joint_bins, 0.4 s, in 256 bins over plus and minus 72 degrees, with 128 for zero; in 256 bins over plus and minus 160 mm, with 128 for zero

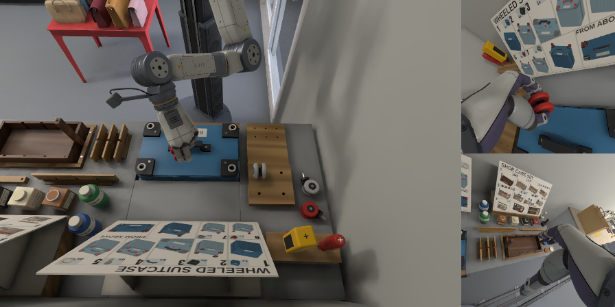R joints 114 10 -87 110 -102 95 -81, 446 68 466, 0 0 -100, 100 0 0, 96, tips 15 -12 123, 21 106 124, 4 106 125, -13 107 122, -28 104 102. L joints 4 31 4 113 -3 -104 65, 453 457 161, 0 0 -100, -35 -94 0, 31, tips 16 -23 124, 24 -69 125, 7 -68 125, -10 -42 56, -22 -42 51. Torso joints 820. Base. Camera 618 762 723, -38 -30 -87, -63 78 1

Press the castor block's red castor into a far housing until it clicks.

128 128 128 128 128 128 128 255 128 128 128 128 128 128 128 128 128 128 128 128 128 128 128 142 122 108 121 128 137 116 42 128 128 128 128 128 128 128 128 128 128 128 128 128 128 128 128 128 128 128
